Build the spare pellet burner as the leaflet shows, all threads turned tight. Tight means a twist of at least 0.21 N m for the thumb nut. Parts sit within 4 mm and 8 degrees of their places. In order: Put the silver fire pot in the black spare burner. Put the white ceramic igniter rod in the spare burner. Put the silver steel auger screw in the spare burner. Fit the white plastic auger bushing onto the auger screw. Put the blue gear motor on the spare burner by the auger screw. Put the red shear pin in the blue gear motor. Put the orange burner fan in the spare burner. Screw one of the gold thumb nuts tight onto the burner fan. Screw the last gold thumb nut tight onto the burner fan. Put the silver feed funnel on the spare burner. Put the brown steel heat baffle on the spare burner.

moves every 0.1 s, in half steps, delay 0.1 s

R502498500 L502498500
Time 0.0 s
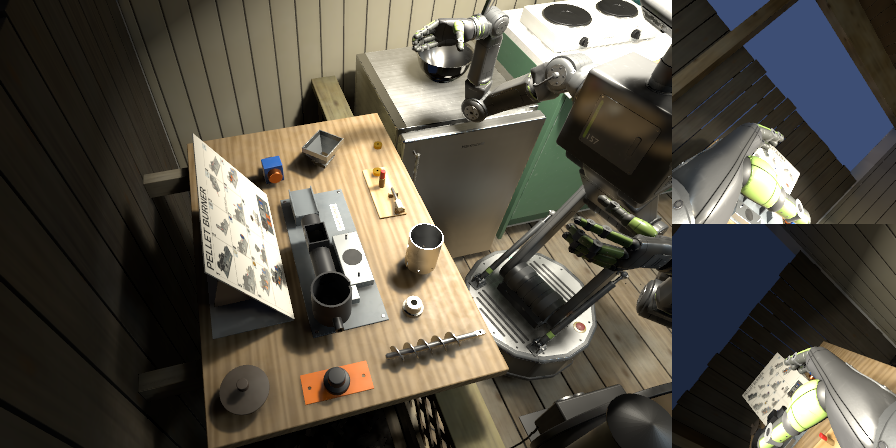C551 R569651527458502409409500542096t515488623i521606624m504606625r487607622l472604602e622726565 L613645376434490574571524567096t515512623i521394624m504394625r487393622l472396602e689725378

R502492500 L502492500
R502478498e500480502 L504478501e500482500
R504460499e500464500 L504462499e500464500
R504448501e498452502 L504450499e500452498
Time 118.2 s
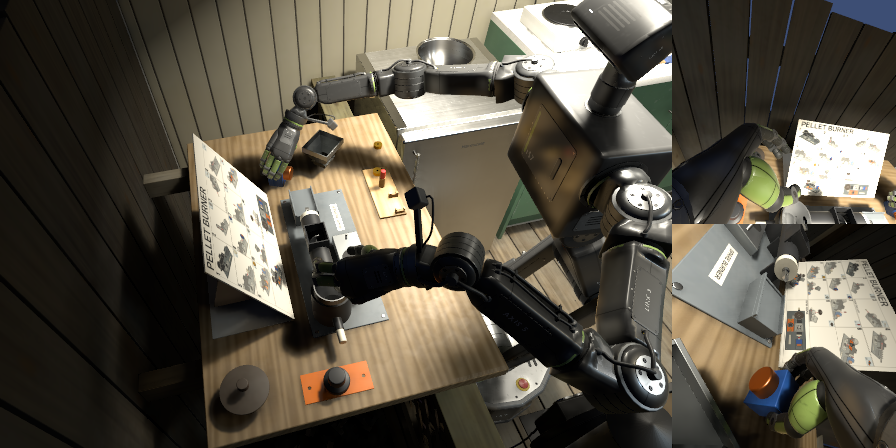C551 R461731494460591510481502402055t515511624i521581625m504581626r487581622l472577609e555675523 L505658361462565566587500550046t515484624i523423626m506422625r490460566l478461560e608661311

Rt500486499i500512500m500511500r500512500l500517498
Rt500491500i500508500r500509500
Rt500497500i500504500
Rl501501500
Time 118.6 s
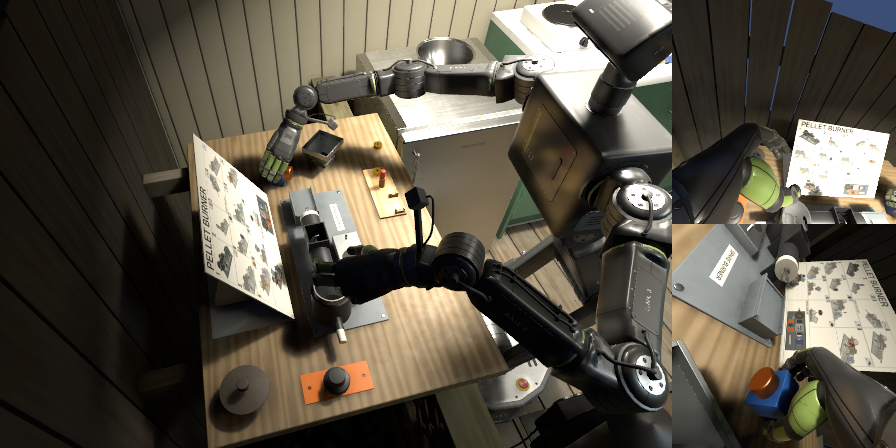C551 R461731494460591510481502402077t515500624i521592625m504592626r487593622l472594607e555675524 L505658361462565566587500550046t515484624i523423626m506422625r490460566l478461560e608661311

hold
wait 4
R504494500
R504490500
R506482501
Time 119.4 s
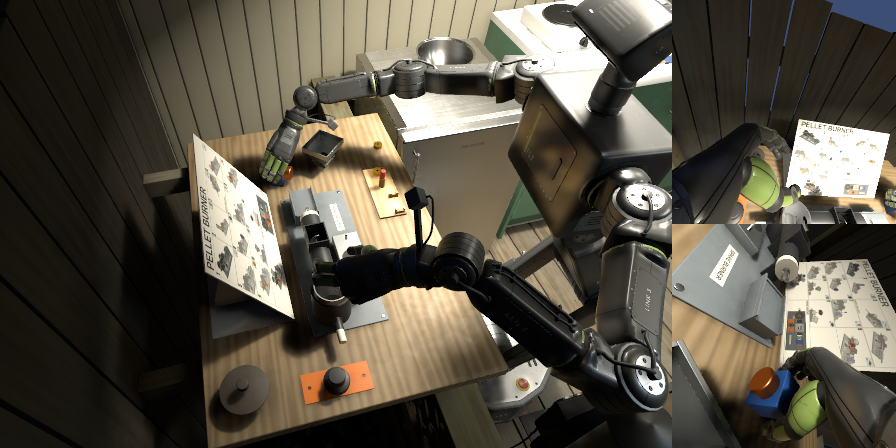C551 R461731494460591510481502402076t515501624i521592625m504592625r487593622l473594607e555675524 L505658361462565566587500550046t515484624i523423626m506422625r490460566l478461560e608661311

R510470499e501482512
R512460497500502500500
R512456497500506500500
R512462497502516502500
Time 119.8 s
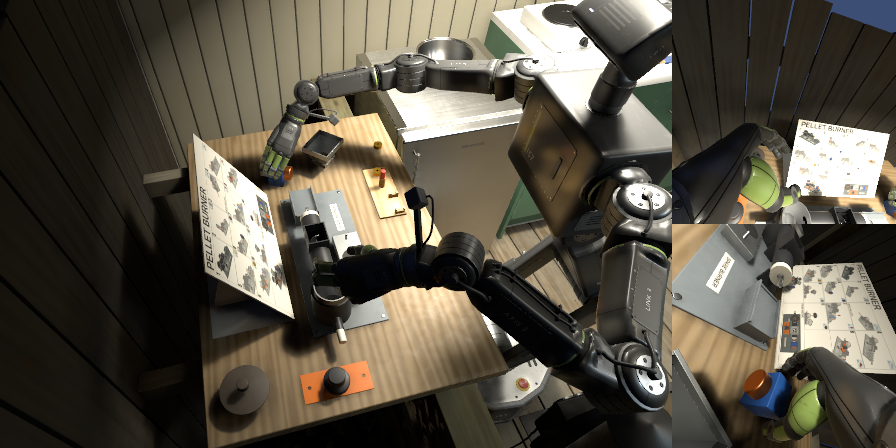C551 R462725493460591511479502402076t515501624i521592625m504592625r487593622l473594607e557671529 L505658361462565566587500550046t515484624i523423626m506422625r490460566l478461560e608660311

R510470497503528506500
R508480497505540509500
R507490495507550511500
R505496492507554511500e502496504
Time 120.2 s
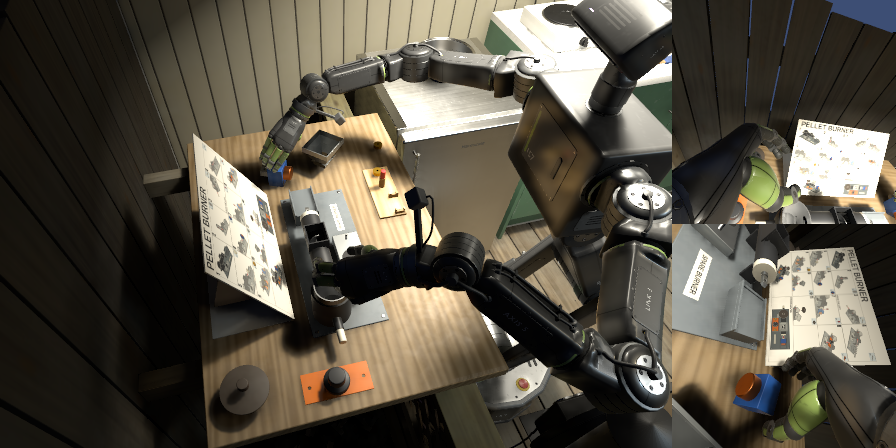C551 R464720494460588526452505412076t515501624i521592625m504592625r487593622l473594608e560667536 L505658361462565566587500550046t515484624i523423626m506422625r490460566l478461560e608661311

R503496492505558511500
R502496496503562510500
R500494498497562508500
R498494498489562505500
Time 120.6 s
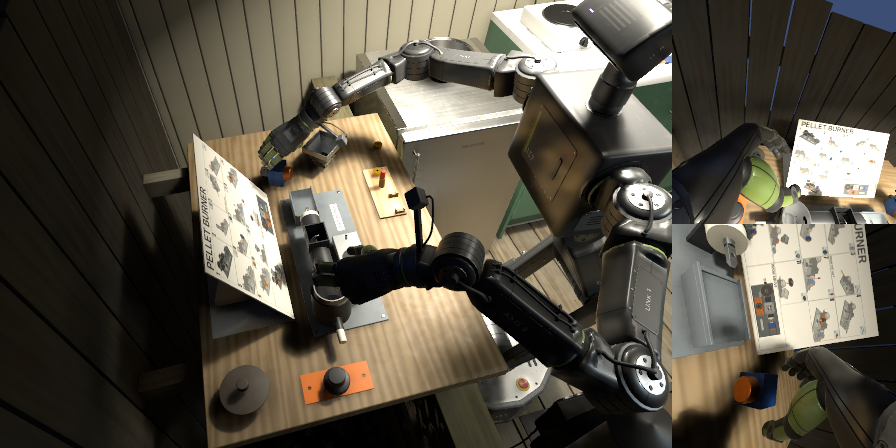C551 R464719493470585543419502441076t515501624i521592625m504592625r487593622l473594608e558668533 L505658361462565566587500550046t515484624i523423626m506422625r490460566l478461560e608661311

R498494502480560500500
R500492504474558495500
R499492506471558493500
R500492504468556495500e481496468
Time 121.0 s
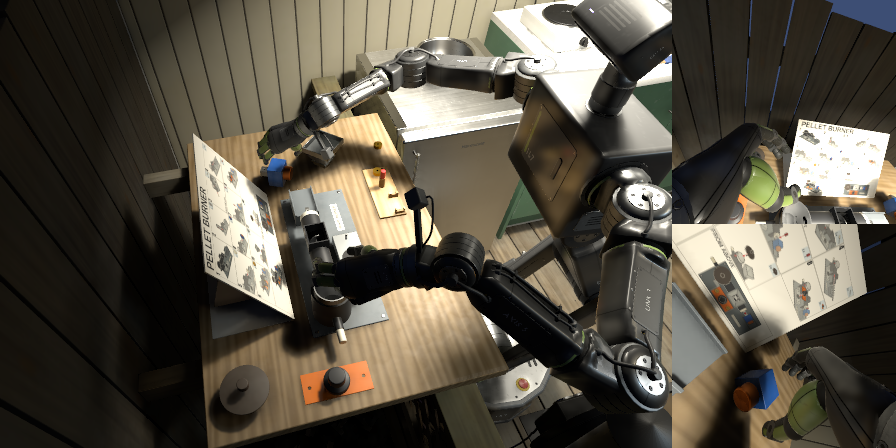C551 R464718493488591539403497476076t515501624i521592625m504592625r487593622l473594608e555670526 L505658361462565566587500550046t515484624i523423626m506422625r490460566l478461560e608661311

R501494506466556497500
R501494506466554501500
R503496506463550506500
R505496507460548514500
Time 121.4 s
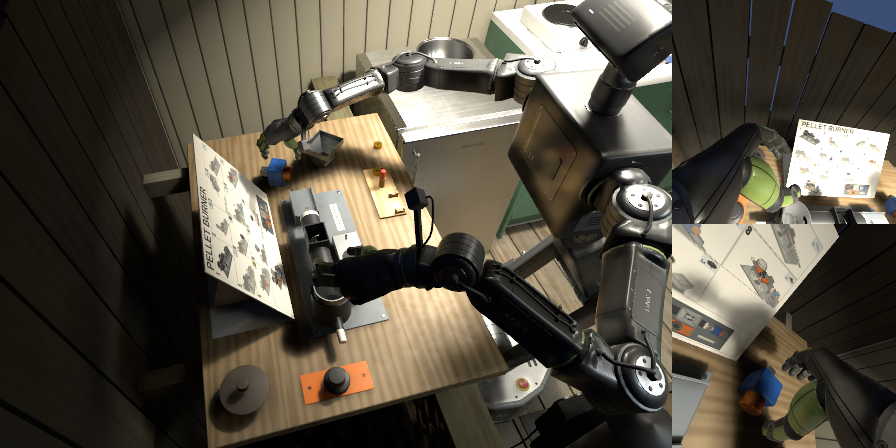C551 R465718493501599513402498521076t515501624i521592625m504592625r487593622l473594608e554670524 L505658361462565566587500550046t515484624i523423626m506422625r490460566l478461560e608661311

R509496509460546520500
R509496507461544524500
R509496507461544526500
R509498507459544526500e523520528
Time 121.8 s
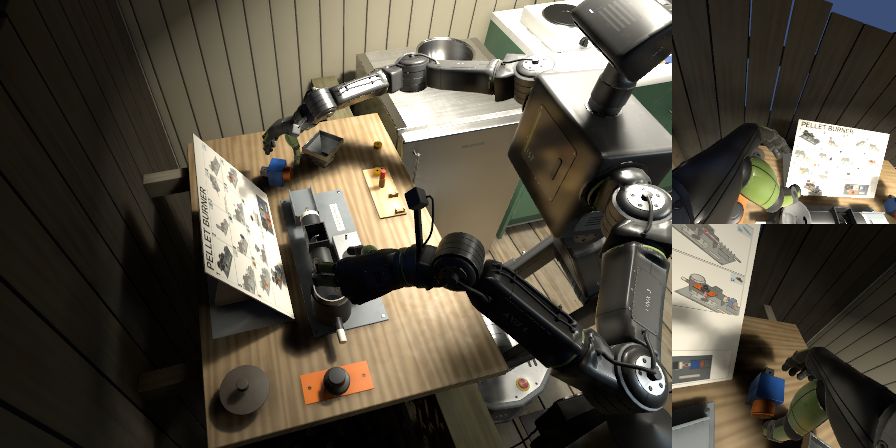C551 R465717493487599489414494550076t515501624i521592625m504592625r487593622l473594608e559675530 L505658361462565566587500550046t515484624i523423626m506422625r490460566l478461560e608661311

R510500505459544526500
R510500503461546526500
R510500501467548527500
R510498499475552526500
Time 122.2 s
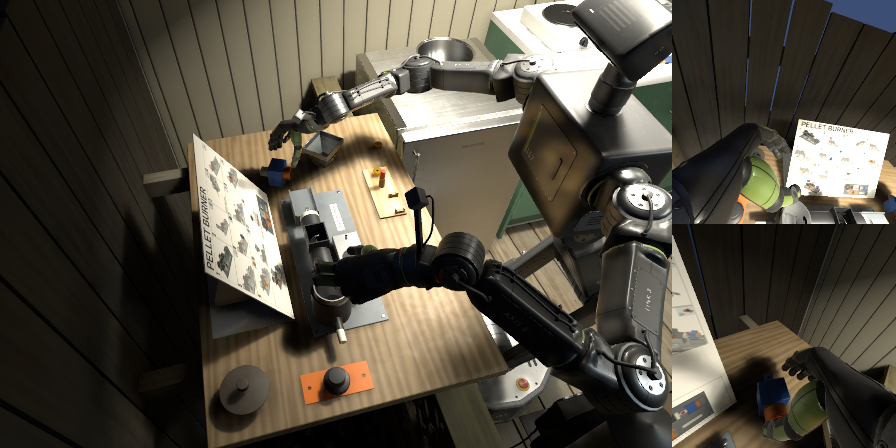C551 R466717494461587471436497577076t515501624i521592625m504592625r487593622l473594608e563681534 L505658361462565566587500550046t515484624i523423626m506422625r490460566l478461560e608661311

R510498497484556525500
R509498493490558523500
R509498493494562522500e476522439
R509500493496562520500e471516429
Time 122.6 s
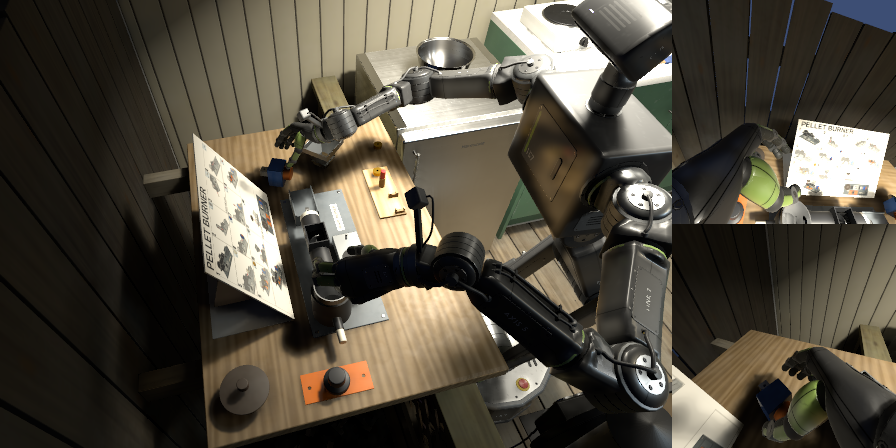C551 R467717493436575483473499596076t515501624i521592625m504593625r487593622l473594608e561687526 L505658361462565566587500550046t515484624i523423626m506422625r490460566l478461560e608661311

R507498495496556520500
R505498494498546516500
R504498498499532512500
R504498498499520506500
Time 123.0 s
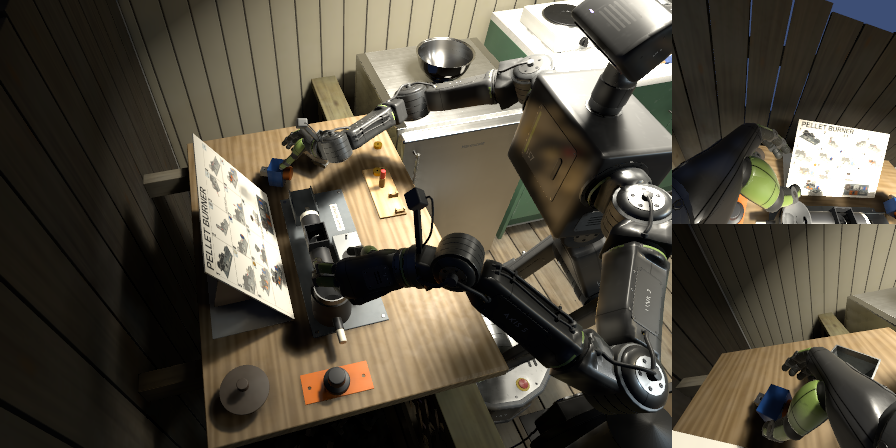C551 R467717493426566509511500599076t515501624i521592625m504593625r487593622l473594608e557690513 L505658361462565566587500550046t515484624i523423626m506422625r490460566l478461560e608661311

hold
R502496502500502502500
hold
hold
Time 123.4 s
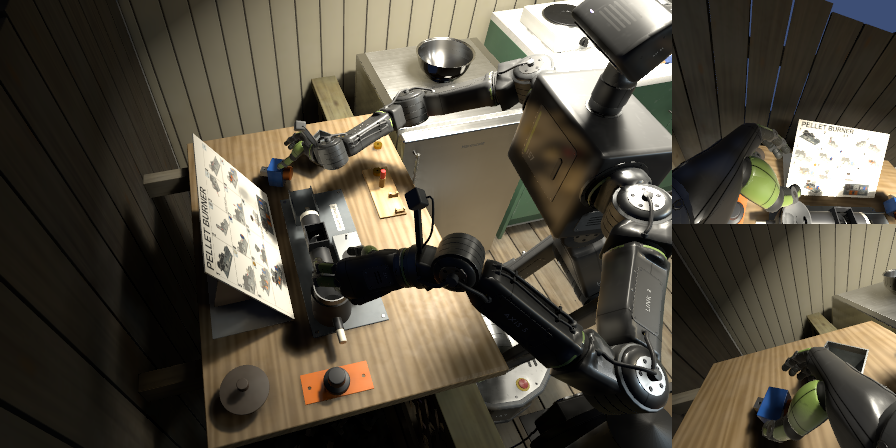C551 R468716493425564513518500598076t515501624i521592625m504593625r487593622l473594608e556690511 L505658361462565566587500550046t515484624i523423626m506422625r490460566l478461560e608661311

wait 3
R500500504
R500500504498500500500
hold
hold
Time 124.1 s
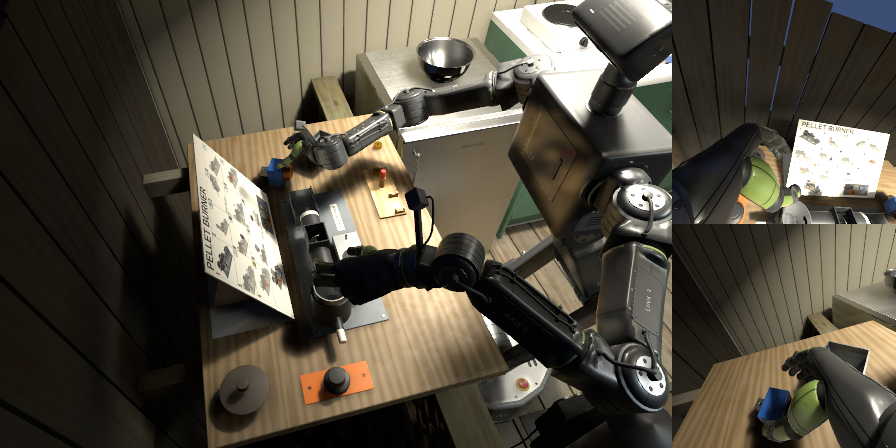C551 R467717493425565513517501598076t515501624i521592625m504593625r487593622l473594608e556690511 L505658361462565566587500550046t515484624i523423626m506422625r490460566l478461560e608661311

R502500502
R498510502
R494522503
R487540505
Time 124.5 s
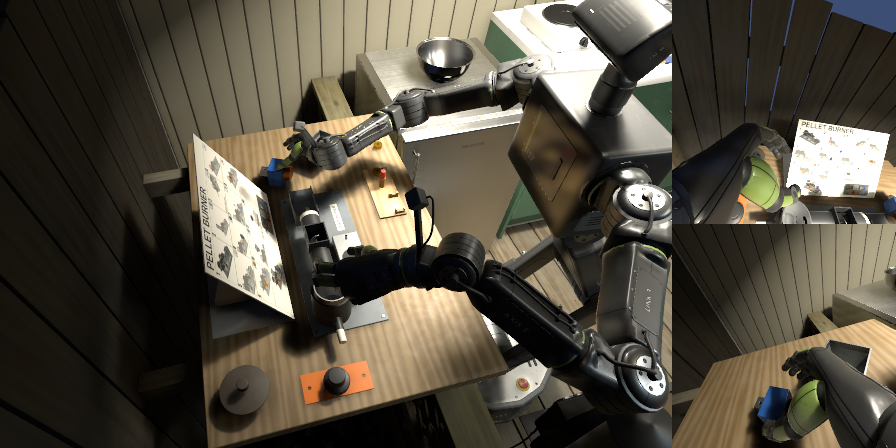C551 R466719493425565513517501598076t515501624i521592625m504593625r487593622l473594608e556690510 L505658361462565566587500550046t515484624i523423626m506422625r490460566l478461560e608661311

R483552504
R483552504
R487542505
R492526503e496498482
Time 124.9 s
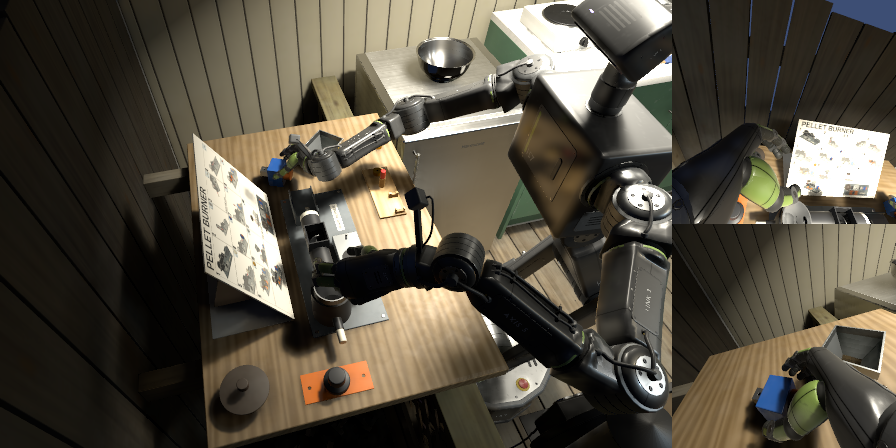C551 R462731494425565513517501598076t515501624i521592625m504593625r487593622l473594608e557693505 L505658361462565566587500550046t515484624i523423626m506422625r490460566l478461560e608661311

R496514504
hold
R502502502
hold
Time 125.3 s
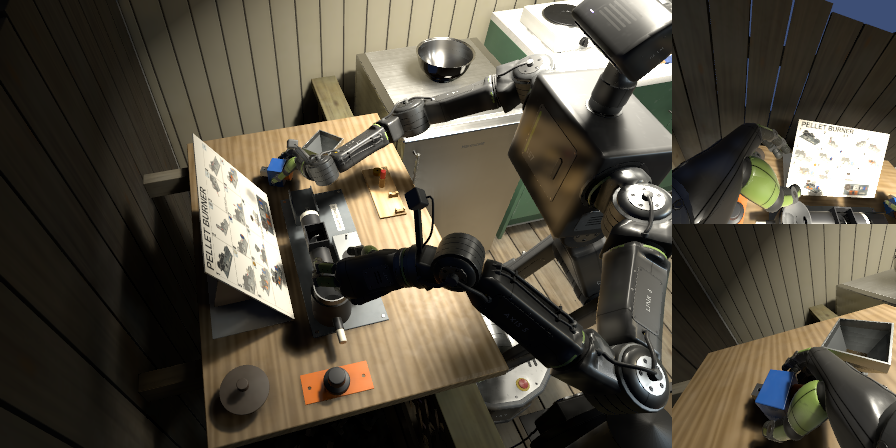C551 R461732494425565513517501598076t515501624i521592625m504593625r487593622l473594608e556693504 L505658361462565566587500550046t515484624i523423626m506422625r490460566l478461560e608661311

hold
Rt500506500i500494500m500494500r500495500l500495502
Rt500512500i500488500m500488500r500488500l500489502
Rt500512500i500488500m500488500l500489501
Rt500511500i500489500m500488500r500488500l500489500
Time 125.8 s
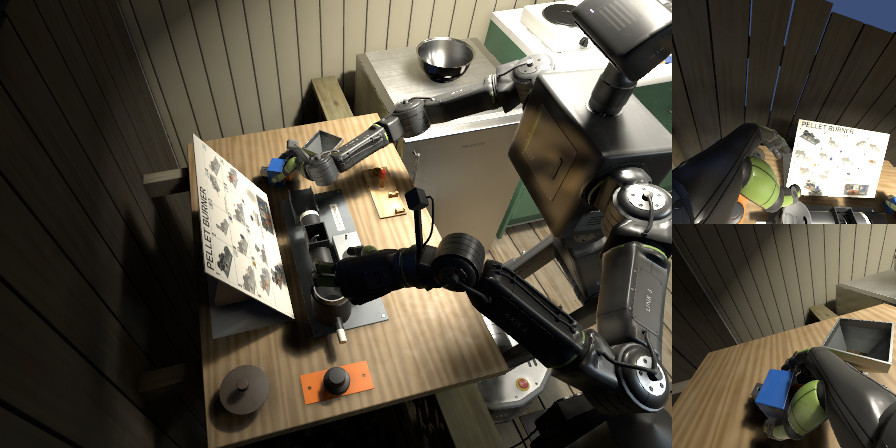C551 R461732494425565513517501598061t515509624i521584625m504584626r487585622l473585610e556693504 L505658361462565566587500550046t515484624i523423626m506422625r490460566l478461560e608661311

Rt500503500i500495500m500495500r500495500l500497499
Rt501505500i500497500m500498500l500497500
Rt502521497i500491499m500496499r500498499
Rt503536491i499483497m500492497r500496499
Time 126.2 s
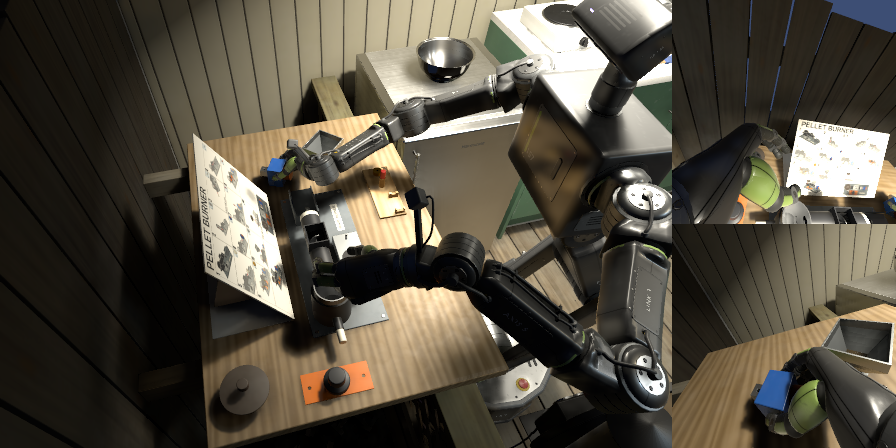C551 R461732494425565513517501598052t515512625i521579626m504580626r487579622l473578609e556693504 L505658361462565566587500550046t515484624i523423626m506422625r490460566l478461560e608661311

Rt503540489i499480496m500490497r501495499
Rt503540489i499478496m500487497l500497500
R504496504t502537490i500479496l500496500
R504492504t502533492i500481497m501488498r500496500
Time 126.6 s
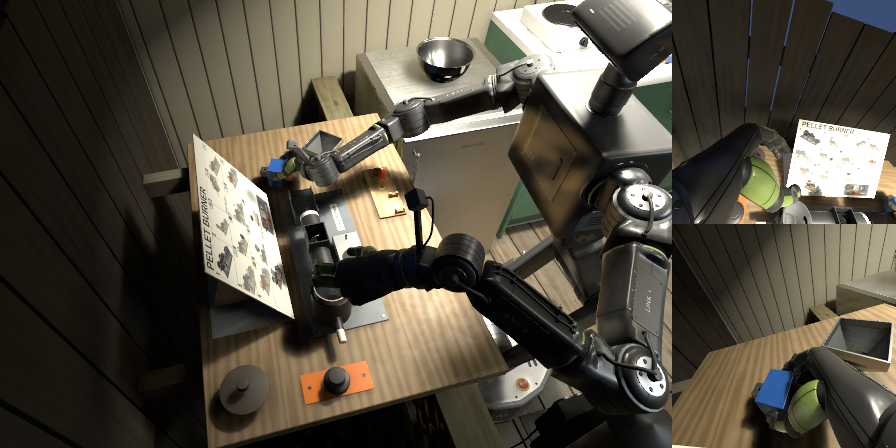C551 R461732494425565513517501599050t515514625i521579625m504579625r488579621l473576609e556693504 L505658361462565566587500550046t515484624i523423626m506422625r490460566l478461560e608661311

R502484502498500500500t502529493i500484497m501490498
R500470498498492500500t501525495i500486498m500492498r500497500
R499456494500482500500t502522496i500488498
R497446490500468500500t502520497i500489499m500493499
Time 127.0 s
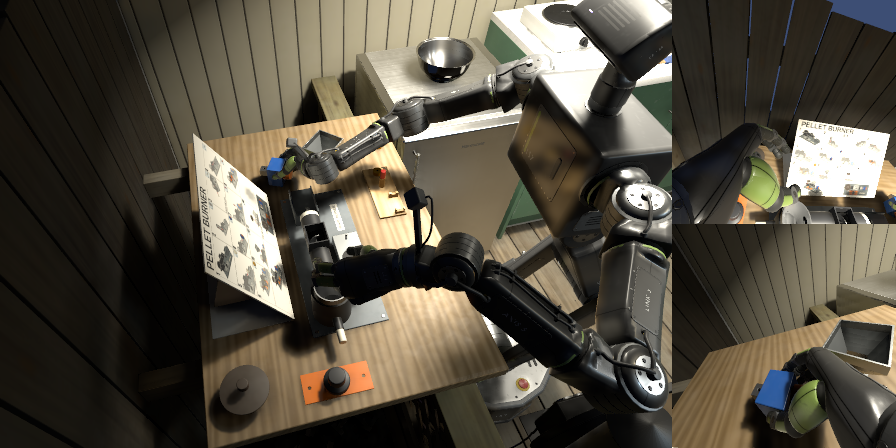C551 R461728493425565508511501599051t514513624i521579625m504579626r487580622l473574609e556692508 L505658361462565566587500550046t515484624i523423626m506422625r490460566l478461560e608661311

R493442485500456500500t502519497r500497500
R489444485500446502500t502518498i500490499e513478570
R488448483500442502500t503520497i500489498e514474566
R488456481500442500500t503521496e516476558
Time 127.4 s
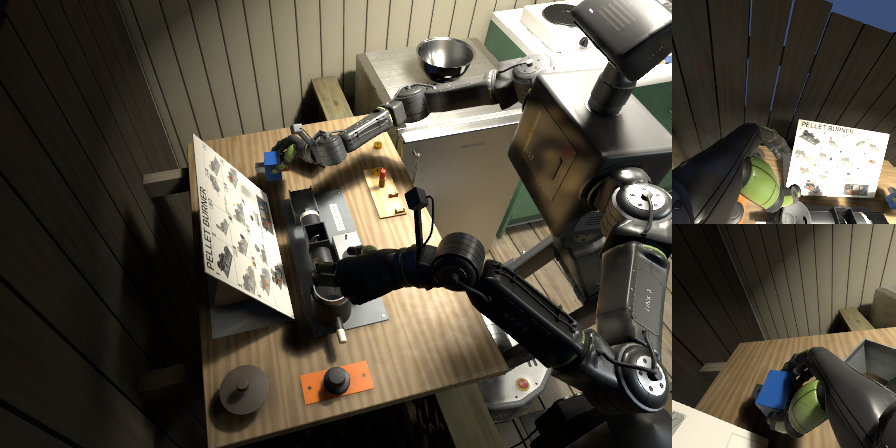C551 R459719489426565484480501598051t514513625i521579626m504579626r487580622l473574609e559688522 L505658361462565566587500550046t515484624i523423626m506422625r490460566l478461560e609661311

R492464479498442500500t503522496i500489498m501493498e517478552
R496476480498442500500t503523496i500488498e517480548
R500484480498442502500t503525495i500487498m501492498e518480542
R508492479500442502500t503526495i499486498r501496499e517480536
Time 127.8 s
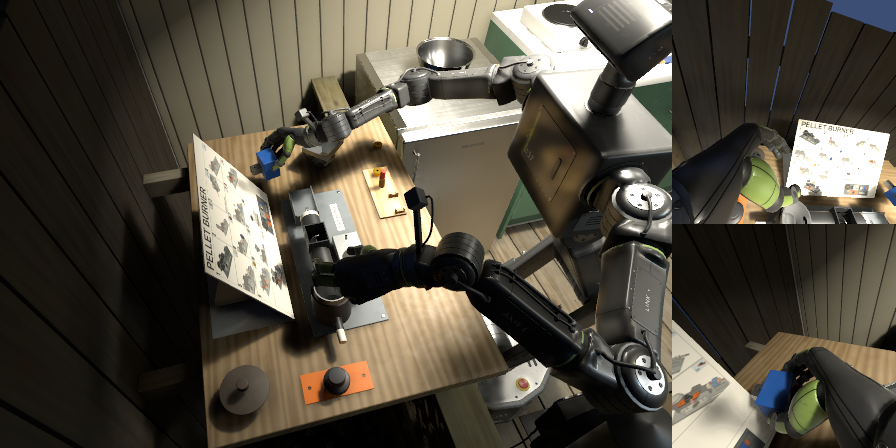C551 R457714483440566454441502581051t514513624i521579625m504579626r487580622l473574609e563684532 L505658361462565566587500550046t515484624i523423626m506422625r490460566l478461560e608661311

R516494479500442500500t504527495m500491498e513476531
R524494478498440500500e509472529
R528492477498442500500i500486498e506466525
R532492479498448502500e498468516
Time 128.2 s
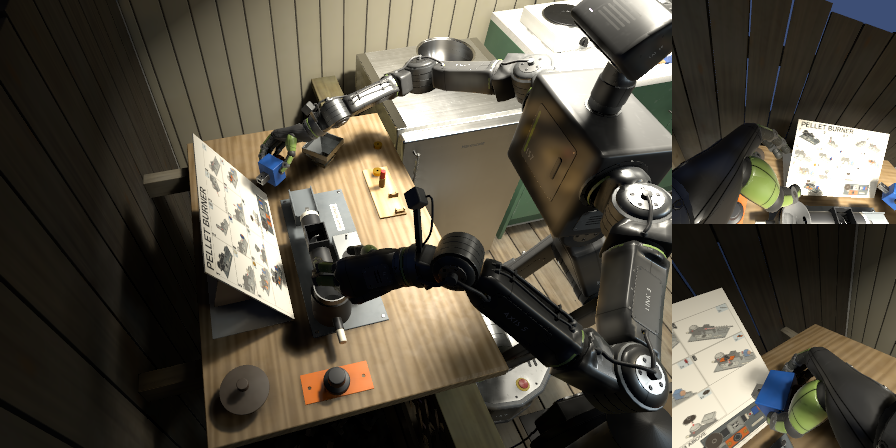C551 R461714478465565433412502548050t515513624i520579625m504579626r488579622l473574609e566678539 L505658361462565566587500550046t515484624i523423626m506422625r490460566l478461560e608661311

R534492481498452502500t503526495r500497500
R534492481500454500500
R536492477500452500500
R541494474500450500500
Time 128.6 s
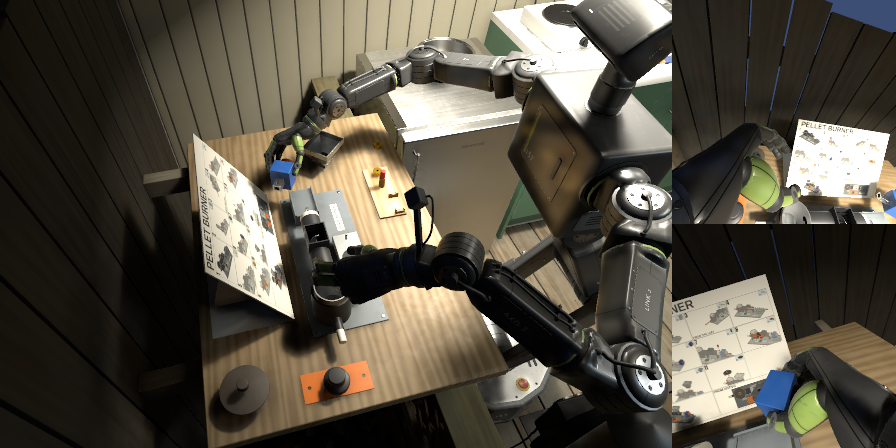C551 R469713473491565425401502514050t515513624i520579625m504579626r487579622l473574609e566676541 L505658361462565566587500550046t515484624i523423626m506422625r490460566l478461560e608661311

R543498474498450502500
R539502474498454502500
R530510479500466500500t503525495m501492498
R520514484500480500500
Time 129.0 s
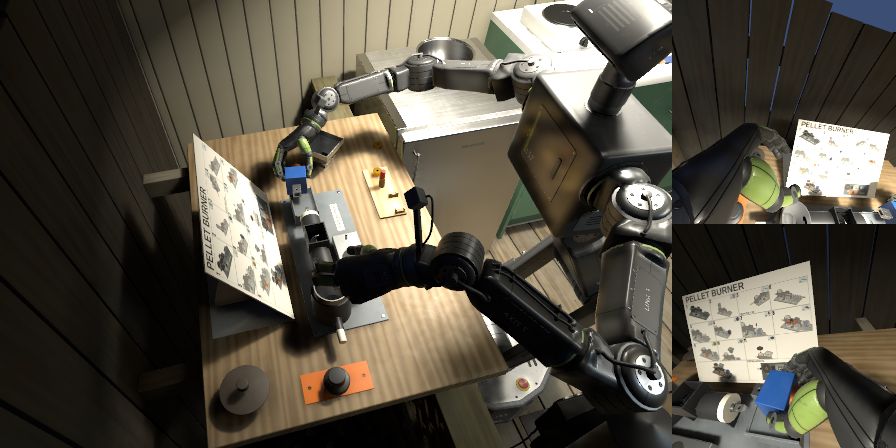C551 R479715467519565426403502477050t515513624i520579625m504579626r487579622l473574609e564681536 L505658361462565566587500550046t515484624i523423626m506422625r490460566l478461560e608661311

R511512491
R506506497
R504500500
hold
